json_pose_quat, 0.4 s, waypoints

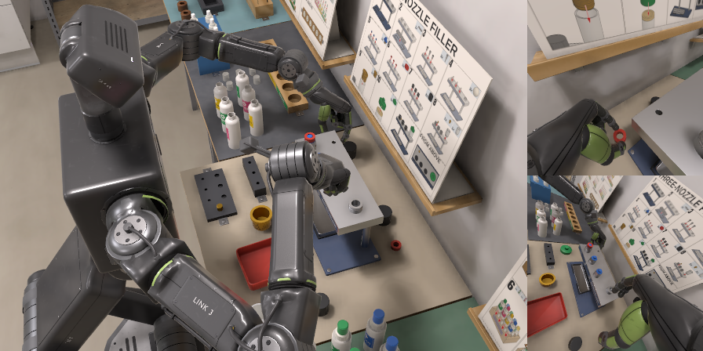R 371 -159 317, -1 -1 -100, 76 65 -1, 72, tips 15 3 125, 24 90 126, 6 90 126, -10 40 66, -22 39 59. L 547 175 115, -11 -48 -87, -97 26 -2, 11, tips 15 -28 124, 15 -63 125, 6 -45 65, -10 -42 58, -22 -41 53. Base. Camera 126 -814 1151, 15 66 -74, 96 -27 -5
{"right": {"position": [0.371, -0.159, 0.317], "rotation": [0.001, -0.420, -0.907, 0.005], "gripper": 0.072, "thumb": [0.015, 0.003, 0.125], "index": [0.024, 0.090, 0.126], "middle": [0.006, 0.090, 0.126], "ring": [-0.010, 0.040, 0.066], "little": [-0.022, 0.039, 0.059]}, "left": {"position": [0.547, 0.175, 0.115], "rotation": [0.197, 0.587, -0.769, 0.161], "gripper": 0.011, "thumb": [0.015, -0.028, 0.124], "index": [0.015, -0.063, 0.125], "middle": [0.006, -0.045, 0.065], "ring": [-0.010, -0.042, 0.058], "little": [-0.022, -0.041, 0.053]}, "base": [0.000, 0.000, 0.000]}

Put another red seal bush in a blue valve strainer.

{"right": {"position": [0.372, -0.159, 0.316], "middle": [0.006, 0.091, 0.126], "little": [-0.021, 0.039, 0.059]}, "left": {"position": [0.493, 0.180, 0.204], "rotation": [0.200, 0.600, -0.757, 0.164], "gripper": 0.000, "thumb": [0.017, -0.039, 0.121], "index": [0.017, -0.052, 0.122], "middle": [0.006, -0.044, 0.064], "ring": [-0.010, -0.043, 0.056], "little": [-0.021, -0.041, 0.052]}}
